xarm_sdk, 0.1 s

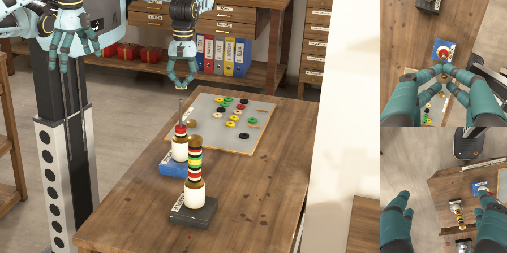R 343 -379 452, 0 0 -100, 0 100 0, 112, tips 19 -66 131, 19 66 131, -19 66 131, -19 -66 131. L 458 -53 292, 5 -11 -99, -90 -44 1, 0, tips 20 6 128, 19 -8 129, -19 -10 129, -19 13 130. Base. Camera 1265 -1345 953, -45 76 -47, 85 52 1
right.set_servo_cartesian([343.4, -378.8, 452.0, 180.0, -0.1, -180.0])
right.set_gripper_position(850)
right.move_thumb(18.6, -65.9, 131.1)
right.move_index(18.6, 65.8, 131.2)
right.move_middle(-18.6, 65.8, 131.2)
right.move_ring(-18.6, -65.7, 131.2)
left.set_servo_cartesian([458.1, -53.5, 292.0, 179.7, -7.1, -64.1])
left.set_gripper_position(0)
left.move_thumb(20.2, 5.9, 127.8)
left.move_index(18.6, -7.8, 128.7)
left.move_middle(-18.6, -10.5, 128.9)
left.move_ring(-18.6, 12.9, 130.2)
base.move(0.0, 0.0, 0.0)

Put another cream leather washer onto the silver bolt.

right.set_servo_cartesian([343.3, -378.9, 452.0, 180.0, -0.1, -180.0])
right.move_thumb(18.6, -65.8, 131.2)
right.move_index(18.6, 65.7, 131.2)
right.move_middle(-18.6, 65.7, 131.2)
left.set_servo_cartesian([466.9, -68.9, 284.9, 179.7, -7.0, -64.1])
left.move_thumb(18.5, -0.5, 124.4)
left.move_index(18.6, 7.6, 120.5)
left.move_middle(-18.6, 5.6, 120.6)
left.move_ring(-18.6, -7.3, 120.2)
base.move(0.1, -0.1, 0.0)
